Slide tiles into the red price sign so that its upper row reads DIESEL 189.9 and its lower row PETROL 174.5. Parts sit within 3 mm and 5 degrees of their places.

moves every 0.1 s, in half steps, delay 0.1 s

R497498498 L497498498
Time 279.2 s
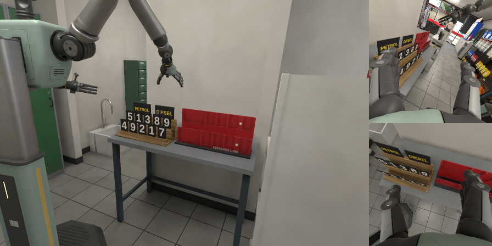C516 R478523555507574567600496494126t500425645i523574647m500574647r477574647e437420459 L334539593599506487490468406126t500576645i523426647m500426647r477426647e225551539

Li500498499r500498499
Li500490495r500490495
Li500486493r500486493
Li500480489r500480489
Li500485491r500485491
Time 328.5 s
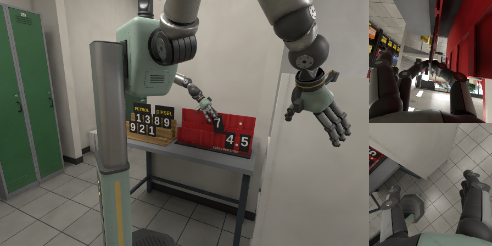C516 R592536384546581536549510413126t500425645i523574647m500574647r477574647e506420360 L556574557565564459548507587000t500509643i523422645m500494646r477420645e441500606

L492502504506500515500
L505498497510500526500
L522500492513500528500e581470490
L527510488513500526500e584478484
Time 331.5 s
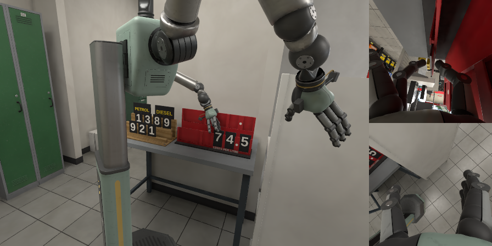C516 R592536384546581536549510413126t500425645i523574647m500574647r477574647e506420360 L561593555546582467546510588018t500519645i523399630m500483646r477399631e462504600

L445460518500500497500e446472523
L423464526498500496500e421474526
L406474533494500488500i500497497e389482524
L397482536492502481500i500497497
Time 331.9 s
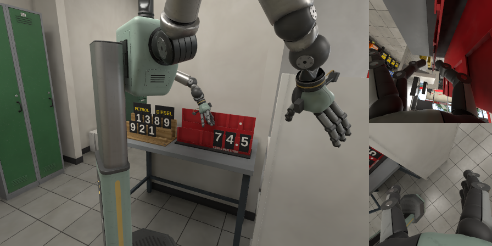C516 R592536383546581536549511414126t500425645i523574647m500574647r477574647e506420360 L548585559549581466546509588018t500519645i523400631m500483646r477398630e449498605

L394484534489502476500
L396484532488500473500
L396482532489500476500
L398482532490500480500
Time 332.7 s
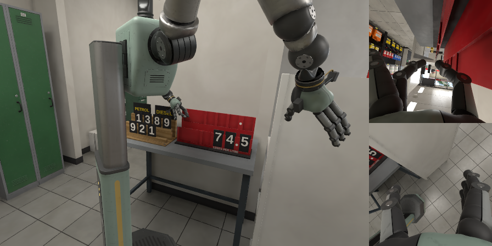C516 R592536384546581536549510413126t500425645i523574647m500574647r477574647e506420360 L503577575568561459548505587018t500519645i523400631m500483646r477398630e395487601

L400488536499500502500
L402490540500500503500
L403494543e445474459
L403496546e456476463
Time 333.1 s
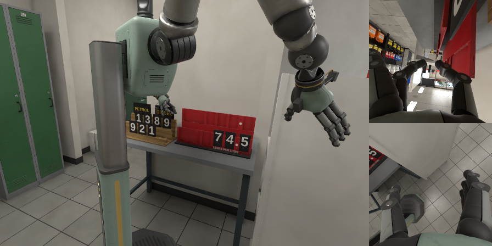C516 R592536384546581536549510413126t500425645i523574647m500574647r477574647e507420360 L481575583567562459548505587018t500519645i523400631m500483646r477398630e381478592

L403498548e468474470
L404500547500500503500e474474475
L408502549502500507500e482476481
L408504552503500510500e490480487
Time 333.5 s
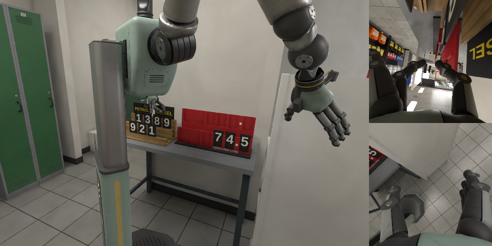C516 R592536384546581536549510413126t500425645i523574647m500574647r477574647e507420360 L460575594566563460548506588018t500519645i523400631m500483646r477398630e372473585

L408504552508500516500
L411502552510500523500
L410502549512500527500
L410502549512500530500
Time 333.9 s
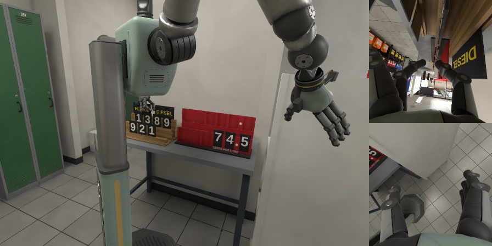C516 R592536384546581536549510413126t500425645i523574647m500574647r477574647e507420360 L440576606557574464547507588018t500519645i523400631m500483646r477398630e371467582

L410504549510500526500
L413508549510500520500
L425516540506500512500
L442526531
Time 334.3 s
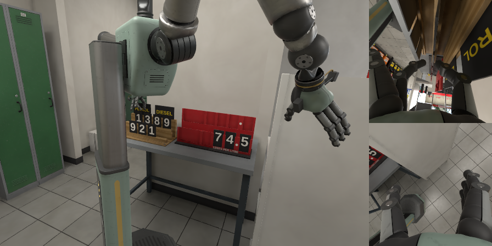C516 R592536384546581536549510413126t500425645i523574647m500574647r477574647e507420360 L421578617543585470545508589018t500519645i523400631m500483646r477398630e372462582

L462532519
L479532511
L490528503502500501500
L496522499e499518504
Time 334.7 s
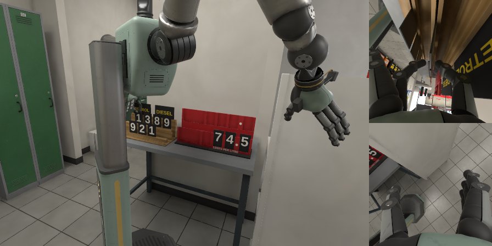C516 R592536384546581536549510413126t500425645i523574647m500574647r477574647e507420360 L413585621542585470545509589018t500519645i523400631m500483646r477398630e375465586

L498512499
hold
hold
hold
hold
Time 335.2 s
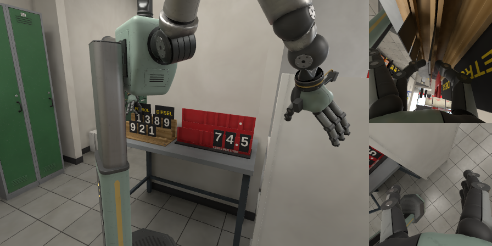C516 R592536384546581536549510413126t500425645i523574647m500574647r477574647e507420360 L413588621542586470545508589018t500519645i523400631m500483646r477398630e375468587

hold
L502498497
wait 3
Lt500496500i500498498m500503500
Lt500495500m500505500
L500500500t500495500
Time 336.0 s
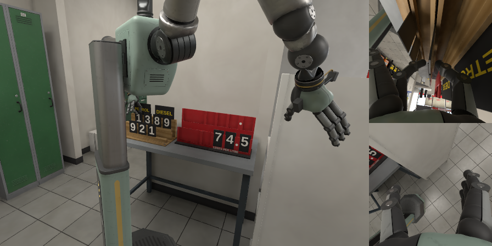C516 R592536384546581536549510413126t500425645i523574647m500574647r477574647e507420360 L413587621542586470545508589017t500518645i523400631m500483647r477398630e375468586

Lt500495500i500497497m500505500
Lt500495500m500505500
L498498499t500495500m500505500
Lt500495500m500505500
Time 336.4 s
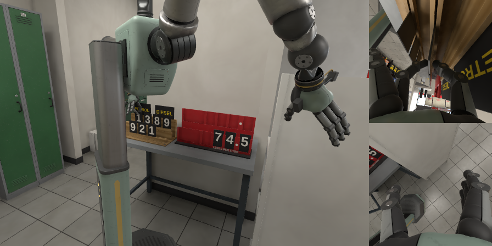C516 R592536384546581536549510413126t500425645i523574647m500574647r477574647e507420360 L414588621542586470545508589006t500513645i523401632m500489647r477398630e375468587

Lt500495500m500505500
Lt500495498i500497497m500508497
Lt500487493i500500499m500521488r500503502
Lt500480487i500503502m500532478r500506505
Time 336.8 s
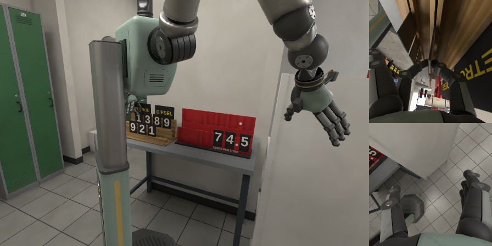C516 R592536384546581536549510413126t500425645i523574647m500574647r477574647e507420360 L413588621542586470545508589000t500509645i523401633m500492647r477398630e375468587

Lt500478487i500505504m500533477r500506505
Lt500478487i500504503m500533478r500506505
Li500503502r500506505
Lr500507505
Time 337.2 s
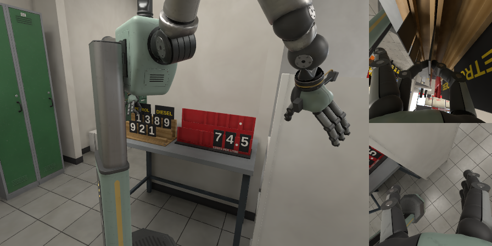C516 R592536384546581536549510413126t500425645i523574647m500574647r477574647e507420360 L413588621542586470545508589000t500508644i523409639m500493646r477405635e375468587

Li500501500r500506504
hold
Lr500504502
L498496499r500504502
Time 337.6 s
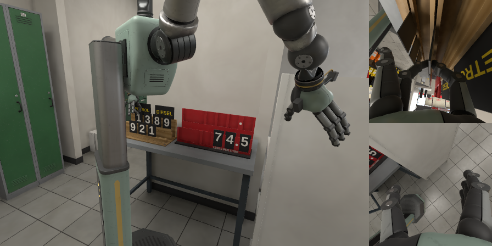C516 R592536384546581536549510413126t500425645i523574647m500574647r477574647e507420360 L413588621542586470545508589000t500508644i523415643m500493646r477412640e375468587

Lm500533478r500504502
L500490497t500478488r500505502
L500478497
L501462493r500505502
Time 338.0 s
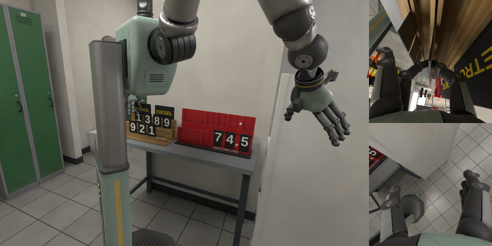C516 R592536384546581536549510413126t500425645i523574647m500574647r477574647e507420360 L413586621542586470545508589000t500508644i523416643m500493646r477417643e375467586

L502448484r500504502
L505446471
L510458455500500497500
L521472441498500493500
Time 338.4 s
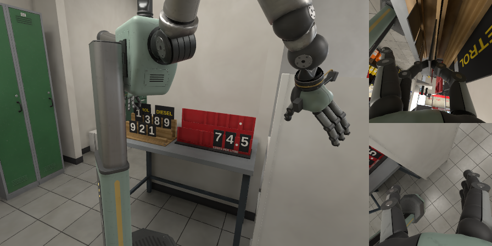C516 R592536384546581536549510413126t500425645i523574647m500574647r477574647e507420360 L414576617542586471545508589000t500508644i523416643m500493646r477422645e372461581

L535484433494500488500
L555494434492500484500
L575496440490500480500e483520486
L588494447489500476500e487530494
